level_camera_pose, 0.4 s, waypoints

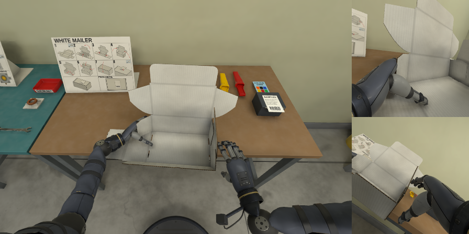R 171 568 246, -15 68 72, -13 -73 67, 96, tips 15 -12 123, 21 106 124, 4 107 125, -13 107 122, -28 103 103. L -117 654 423, 87 47 10, -12 41 -90, 96, tips 29 13 123, 21 -108 123, 4 -106 125, -12 -107 122, -28 -105 102. Base. Head 0 52. Camera 1481, 0 79 62, 100 0 0
R543642311485568572487427567096t500500500i500500500m500500500r500500500l500500500 L471663356587547510488541410096t500500500i500500500m500500500r500500500l500500500 B500500500 E500500

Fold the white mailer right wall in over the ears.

R532643314490570571492428569096i501495501l500501500 L471666355587548512486547413096t467508493i501497498r500500499 E501499
